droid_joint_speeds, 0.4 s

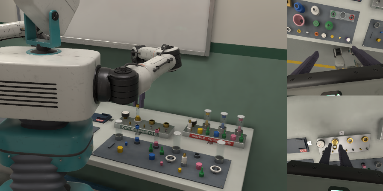R joints 96 28 -104 61 -80 82 -118, 598 -235 876, 0 0 -100, -52 -85 0, 27. L joints 104 40 -83 117 -73 99 -101, 366 141 1008, 0 0 -100, 0 -100 0, 128. Torso joints 323. Base. Camera -821 -373 1435, 94 8 -34, 9 -100 3

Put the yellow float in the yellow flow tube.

[0.17, 0.42, 0.02, 0.64, -0.01, 0.10, 0.19, 0.76, 0.00, 0.00, 0.00, 0.00, 0.00, 0.00, 0.00, 0.00, 0.000, 0.000, 0.000, 0.000]
